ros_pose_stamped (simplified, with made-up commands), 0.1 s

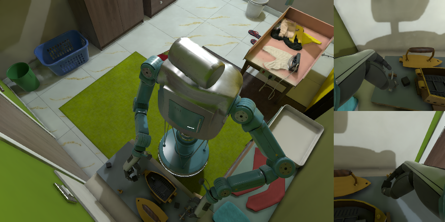R 505 -84 124, 35 46 -82, 80 -60 0, 11, tips 15 29 124, 16 65 125, 7 45 63. L 483 232 123, 17 -54 -83, -96 -29 0, 22, tips 15 -21 124, 15 -73 126, 6 -43 75. Base. Camera 621 179 1274, -42 -25 -87, -52 86 1
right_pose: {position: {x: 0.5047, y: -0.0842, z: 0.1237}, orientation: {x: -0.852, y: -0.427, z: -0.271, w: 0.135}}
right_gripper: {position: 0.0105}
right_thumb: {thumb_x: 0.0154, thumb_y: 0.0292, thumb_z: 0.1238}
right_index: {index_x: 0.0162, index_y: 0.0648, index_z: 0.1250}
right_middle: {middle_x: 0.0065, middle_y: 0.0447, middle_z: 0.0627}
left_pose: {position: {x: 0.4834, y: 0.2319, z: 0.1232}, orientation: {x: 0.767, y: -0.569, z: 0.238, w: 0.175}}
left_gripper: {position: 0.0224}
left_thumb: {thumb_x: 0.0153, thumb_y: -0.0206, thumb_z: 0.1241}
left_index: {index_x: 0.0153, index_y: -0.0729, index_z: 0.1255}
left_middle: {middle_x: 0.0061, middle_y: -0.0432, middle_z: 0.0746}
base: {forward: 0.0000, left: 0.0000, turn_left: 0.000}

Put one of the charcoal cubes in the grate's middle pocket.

right_pose: {position: {x: 0.4912, y: -0.0301, z: 0.1299}, orientation: {x: -0.814, y: -0.496, z: -0.260, w: 0.156}}
right_gripper: {position: 0.0000}
right_thumb: {thumb_x: 0.0167, thumb_y: 0.0435, thumb_z: 0.1199}
right_index: {index_x: 0.0179, index_y: 0.0509, index_z: 0.1210}
right_middle: {middle_x: 0.0065, middle_y: 0.0448, middle_z: 0.0624}
left_pose: {position: {x: 0.4835, y: 0.2319, z: 0.1233}, orientation: {x: 0.767, y: -0.569, z: 0.238, w: 0.175}}
left_thumb: {thumb_x: 0.0153, thumb_y: -0.0204, thumb_z: 0.1241}
left_index: {index_x: 0.0149, index_y: -0.0729, index_z: 0.1253}
left_middle: {middle_x: 0.0061, middle_y: -0.0432, middle_z: 0.0742}
